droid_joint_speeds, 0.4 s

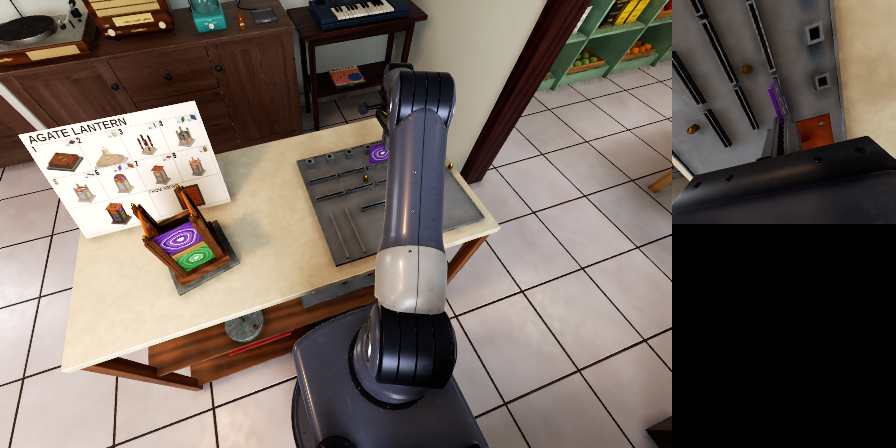R joints 24 68 41 0 71 -114, 643 -260 100, 1 0 -100, 100 0 1, 4. Torso joints 535. Base. Camera 8 129 757, 52 -18 -84, -33 -94 0

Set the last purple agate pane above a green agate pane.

[0.00, -0.02, 0.00, 0.00, 0.02, 0.00, 1.00, 0.000, 0.000, 0.000, 0.000]
